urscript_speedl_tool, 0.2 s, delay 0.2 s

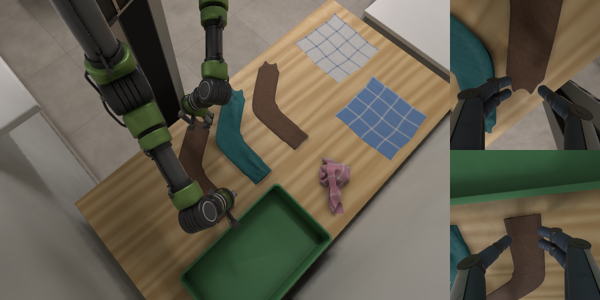R -9 908 118, -1 100 0, -74 0 -67, 41, tips 0 -30 145, 12 28 147, -12 29 147. L -95 907 426, 0 100 0, -99 0 16, 42, tips 0 30 145, 12 -29 147, -12 -29 147. Base. Camera 1750, 1 94 33, 100 -1 0

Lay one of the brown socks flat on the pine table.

speedl(in_tool([0.001, 0.000, 0.047, 0.00, 0.00, 0.00]), a=5) # right
rq_move(200) # right
set_thumb([0.000, 0.015, 0.000]) # right
set_index([0.000, -0.007, 0.000]) # right
set_middle([0.000, -0.011, 0.000]) # right
speedl(in_tool([-0.009, 0.000, 0.054, 0.00, 0.00, 0.00]), a=5) # left
rq_move(199) # left
set_thumb([0.000, -0.015, 0.000]) # left
set_index([0.000, 0.014, 0.000]) # left
set_middle([0.000, 0.013, 0.000]) # left
set_base([0.000, 0.000, 0.00])
